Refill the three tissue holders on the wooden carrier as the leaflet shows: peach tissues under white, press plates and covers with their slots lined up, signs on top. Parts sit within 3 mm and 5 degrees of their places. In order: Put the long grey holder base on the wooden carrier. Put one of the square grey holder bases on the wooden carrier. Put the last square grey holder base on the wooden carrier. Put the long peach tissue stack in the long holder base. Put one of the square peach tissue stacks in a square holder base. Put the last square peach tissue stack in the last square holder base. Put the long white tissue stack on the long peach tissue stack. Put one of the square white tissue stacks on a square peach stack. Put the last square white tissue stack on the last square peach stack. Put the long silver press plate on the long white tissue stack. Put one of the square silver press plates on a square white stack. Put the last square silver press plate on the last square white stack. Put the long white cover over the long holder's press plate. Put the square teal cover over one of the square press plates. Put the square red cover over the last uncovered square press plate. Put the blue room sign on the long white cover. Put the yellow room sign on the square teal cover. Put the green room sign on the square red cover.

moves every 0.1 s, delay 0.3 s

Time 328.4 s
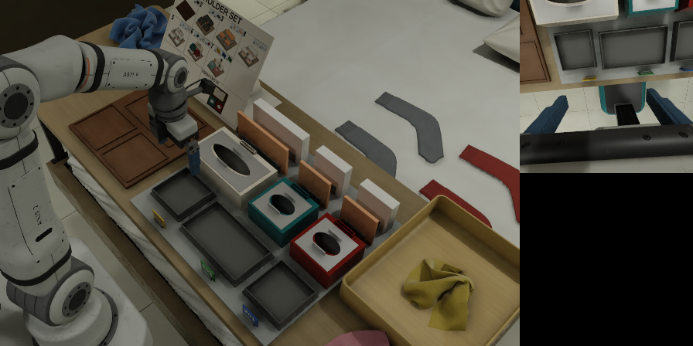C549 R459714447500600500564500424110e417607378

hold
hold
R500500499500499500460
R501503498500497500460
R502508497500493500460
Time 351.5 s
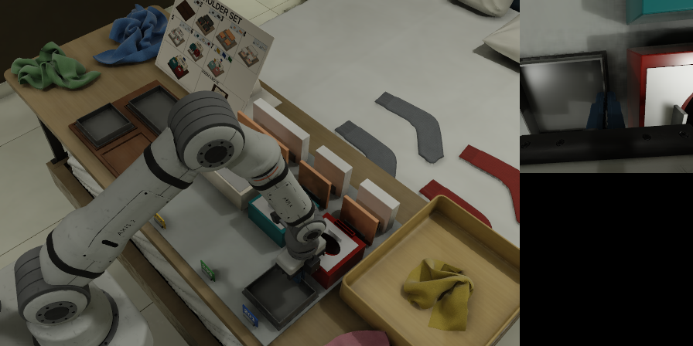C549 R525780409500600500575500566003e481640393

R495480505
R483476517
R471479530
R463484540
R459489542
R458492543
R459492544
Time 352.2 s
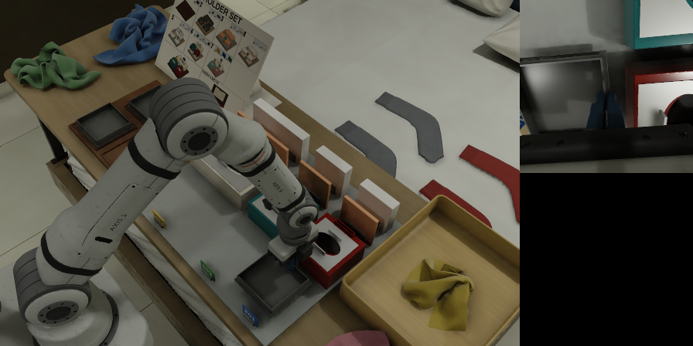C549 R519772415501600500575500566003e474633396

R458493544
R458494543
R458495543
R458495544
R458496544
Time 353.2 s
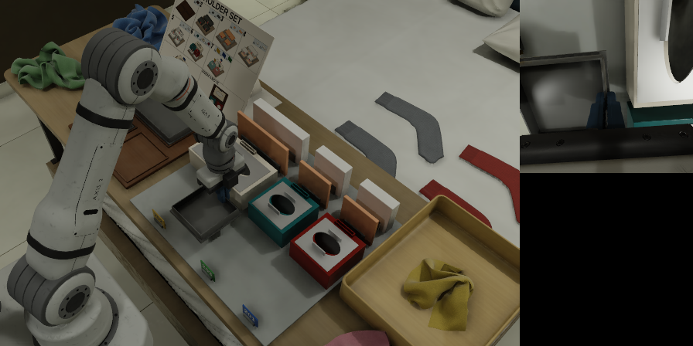C549 R478765460501600499575500566003e448628419

R458503544
R458504544
R458505544
R458505544
R458506544
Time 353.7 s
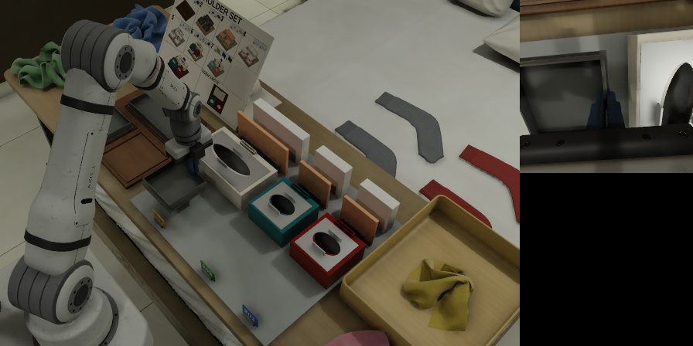C549 R458766482501600499575500566003e436632430

R459506544
R461507542
R464508538
R474511527
R485513515
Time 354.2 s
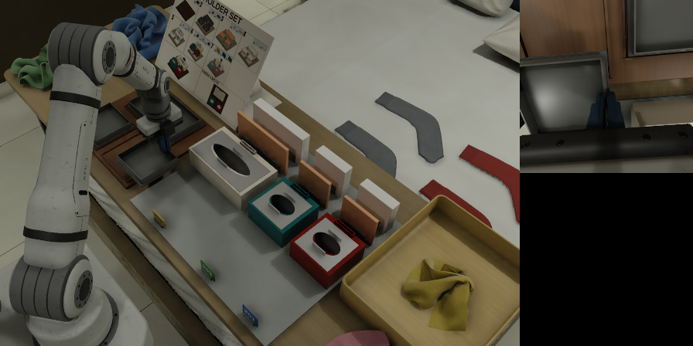C549 R437769505501600499575500566003e425642443

R495509505
hold
R500499500
hold
hold
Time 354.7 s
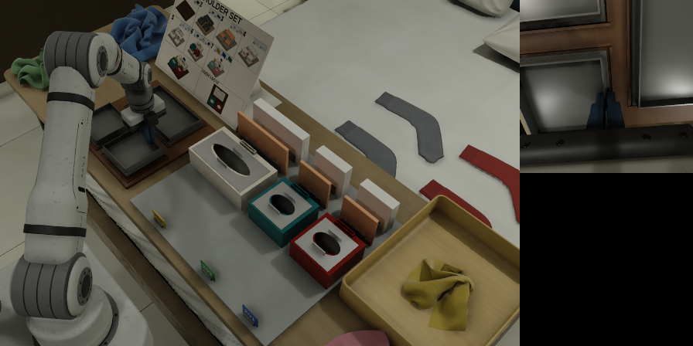C549 R426774517501600500575500566003e419651450

R500505500
R501510500
R501513500
R500510500500500501512
R499505500
R500501500
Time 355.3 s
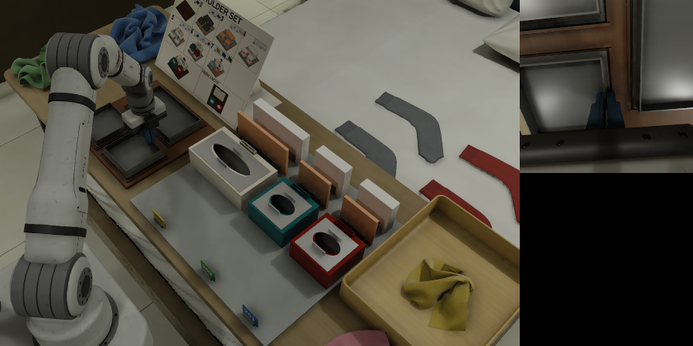C549 R426777517501600500575500566003e419652451

hold
hold
hold
R500490500
R502478500500500500513
R516468498
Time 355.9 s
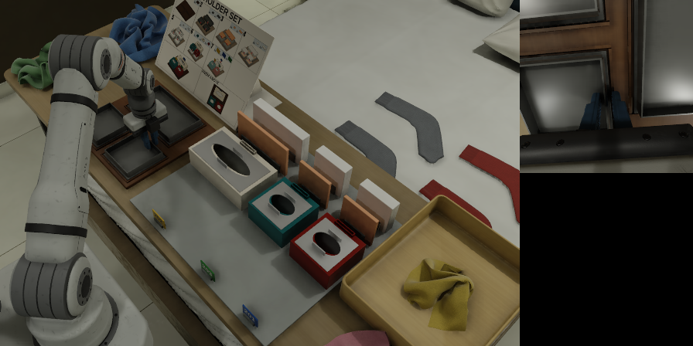C549 R426779517500600500575500566015e419654452

R532466497
R547470496
R553476496
R556480495
R557480495500500499500
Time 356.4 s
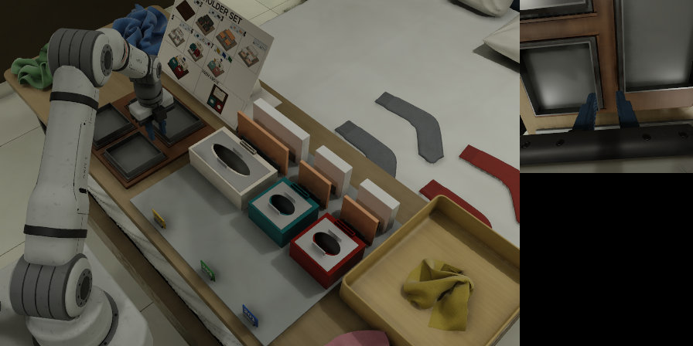C549 R435767517500600500576500566028e422647448

R558479495
R557480495
R557480495
R557480495
R557480495
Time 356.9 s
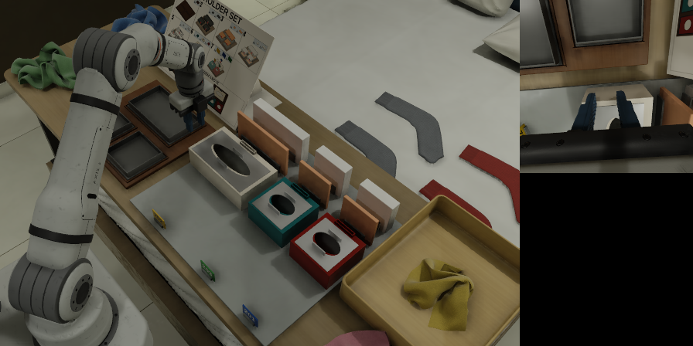C549 R463756513500600500575500566028e436644442

R557480495
R555482495
R550485496
R537495497
R523503498
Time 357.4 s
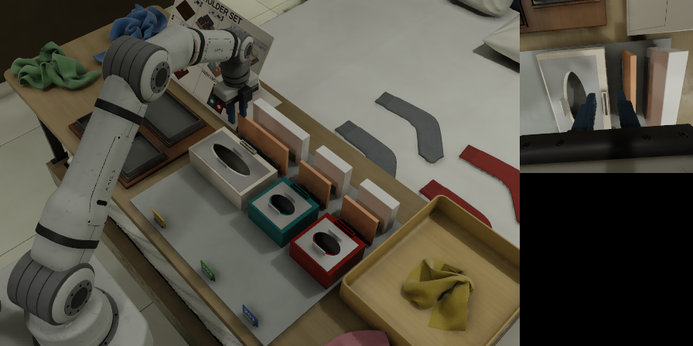C549 R492746510500600500576500566028e449646438

R510506499
hold
hold
hold
hold
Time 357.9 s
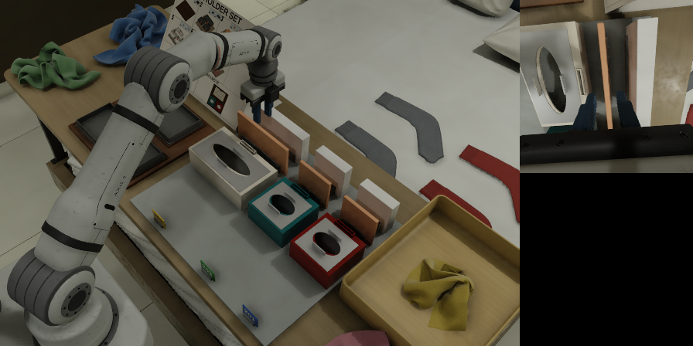C549 R506745509500600500576500566028e457651437

R500510500
R500520500
R500529499
R500528500
R499525500
R499519500
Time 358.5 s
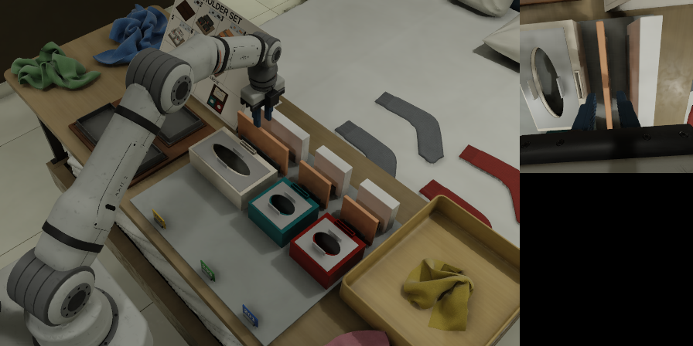C549 R506750509500600500576500566028e458653438

R500511500
hold
hold
R500499500500500500472
hold
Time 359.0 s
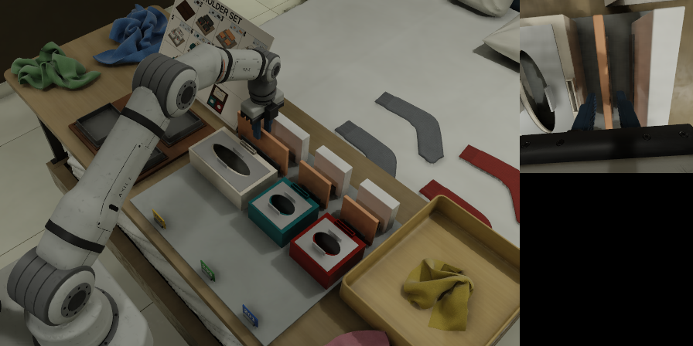C549 R506760509500600500576500566028e459657441

hold
hold
hold
hold
hold
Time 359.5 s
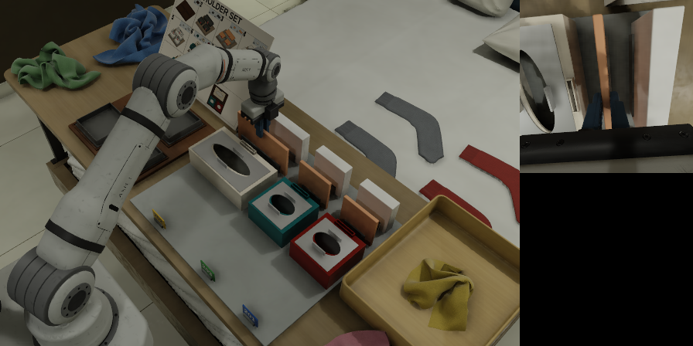C549 R506760509500600500576500566010e459658441

hold
R500490500
R499478500
R498461500499498499500
R494452500498495498500
R485451502496486495500
R475457503494477491500
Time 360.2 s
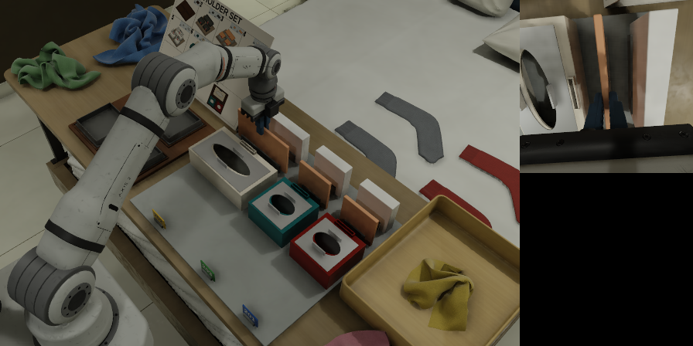C549 R506756509500600500576500566008e459656440

R468468504492471489500
R466478505492469488500
R466488505492468488500
R466493506492467487500
R466496507491467487500
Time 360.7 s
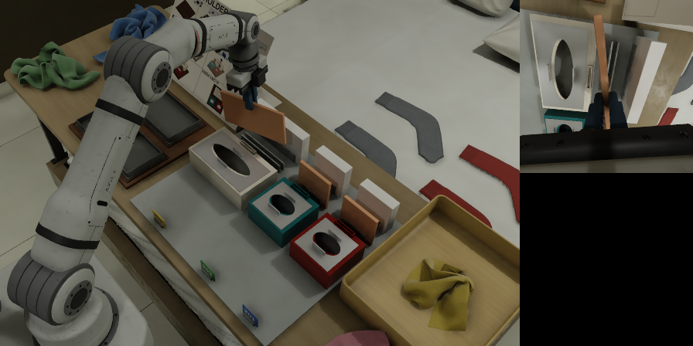C549 R497735510512599494554499584008e448644437

R467497508491468488500
R468498509490468489500
R468498510490468489500
R469499511490468488500
R469501512490468488500
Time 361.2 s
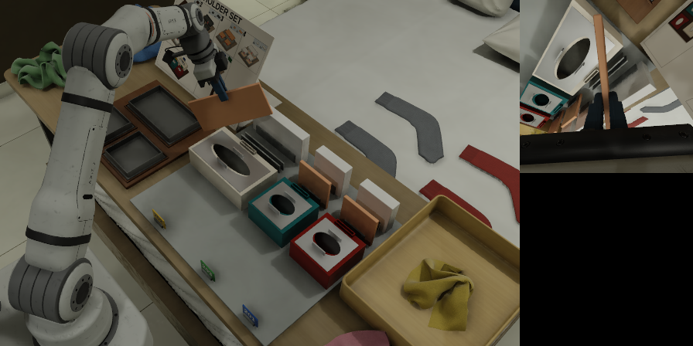C549 R480731514537592493500508600008e432638437

R470501513490468488500
R470502514490468488500
R470502515489468488500
R470503516489469488500
R471504517488469487500
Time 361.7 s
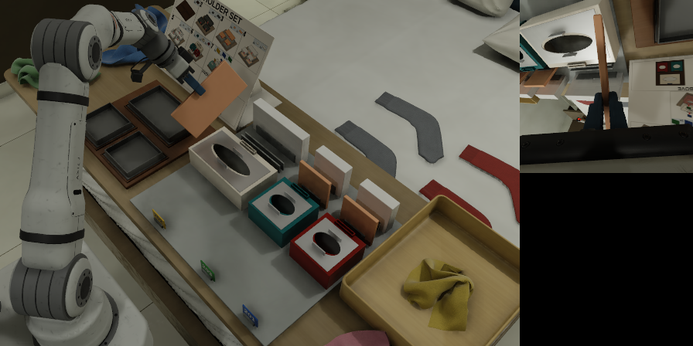C549 R464731520557582504451530582008e420636438

R471506518488469487500
R471507519488469486500
R472508520488470486500
R472510520488470485500
R472514522488470485500
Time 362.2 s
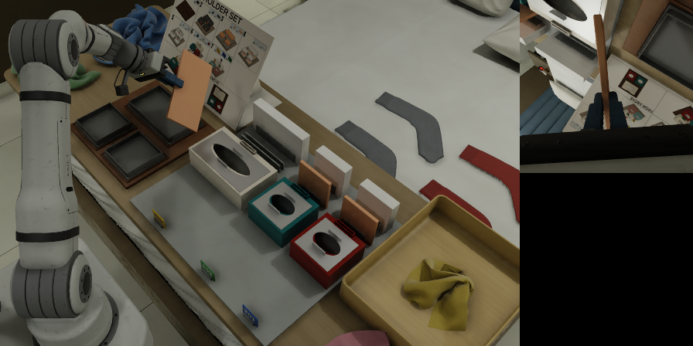C549 R450733529566571522427557537008e410637440

R471522522488470484500
R472529521489471485500
R477539517491476488500
R483543512494483492500
R491537507497491495500
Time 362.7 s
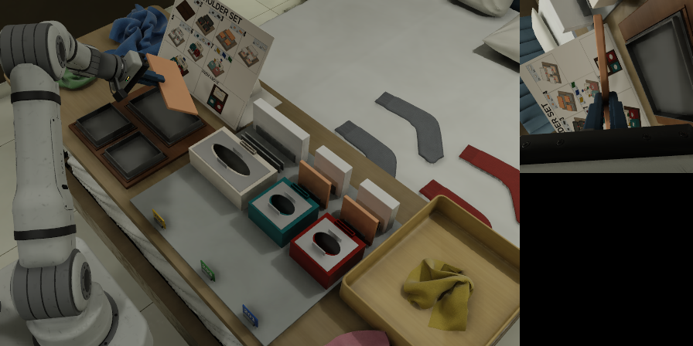C549 R435739540567561543439577485008e403643444

R496526503499496498500
R499513500
hold
hold
R500499499499500500500
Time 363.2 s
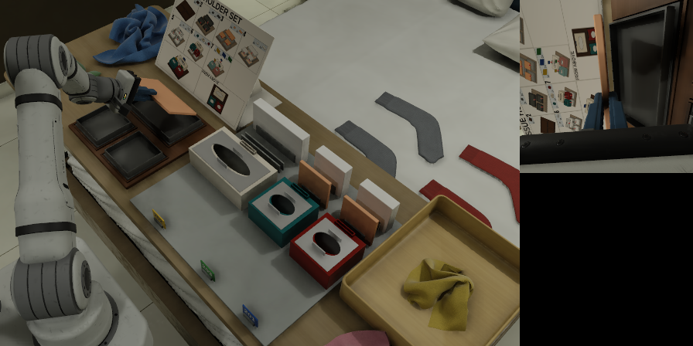C549 R428757546562557554457582462008e399654452

hold
hold
hold
R501505501
R501510501
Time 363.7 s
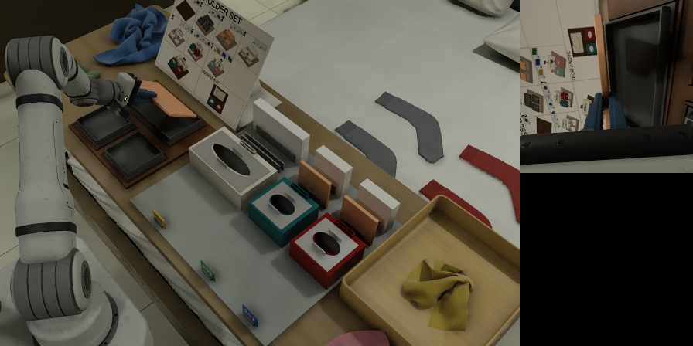C549 R428758545562558553457581462008e399655453

R501514502
R501512501501500499500
R501511501
R500509501
R500506501
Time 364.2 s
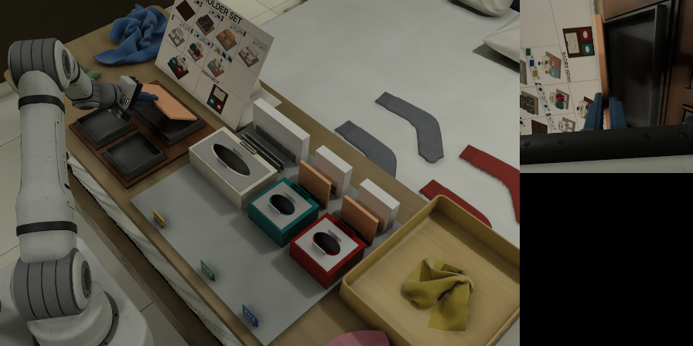C549 R428762546562558553457581462008e399657454

R500503500500499500524
hold
R500500499
hold
hold
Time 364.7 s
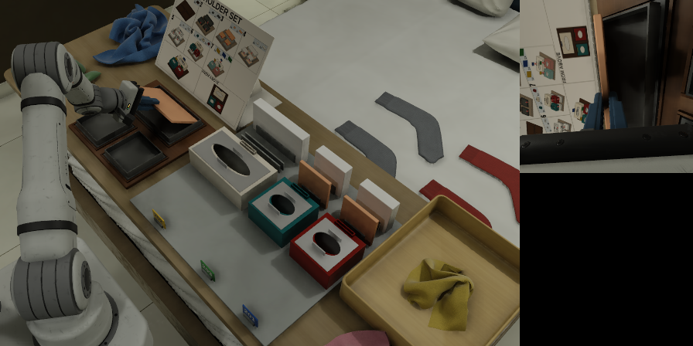C549 R428766546562557554458582462008e399660456

hold
R500500500
R500504500
R499507499
R498509498
R498508498
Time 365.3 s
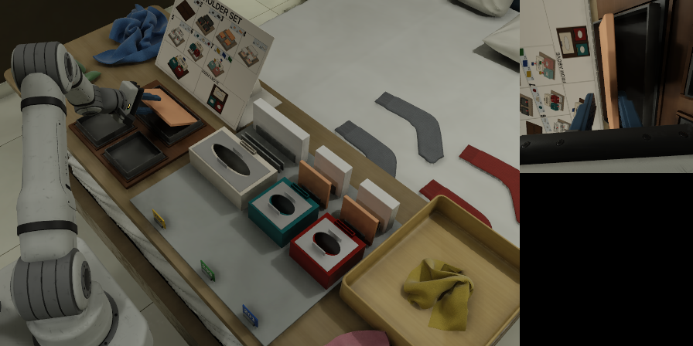C549 R428766546562557554458582462032e399660456

R499509499
R499508499
R496502497
R493495494
R493492493
